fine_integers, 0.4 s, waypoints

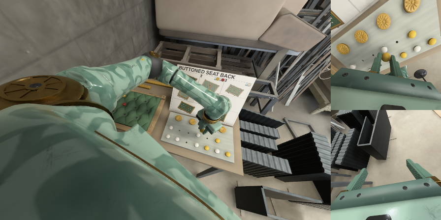R 77 -501 655, 64 -37 -68, -65 -74 -21, 110. L 405 77 949, 1 0 -100, -31 -95 0, 23. Base. Head 43 54. Camera 86 49 1482, 43 40 -81, 68 -73 0
7727,-50081,65483,25638,-10980,12184,11000,40459,7674,94928,31026,-4849,163,2346,0,0,0,7467,9493

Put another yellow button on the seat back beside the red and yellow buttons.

7727,-50062,65503,25635,-10978,12178,11000,33958,21211,95118,31046,-4838,44,11,2,6,1,7462,9492
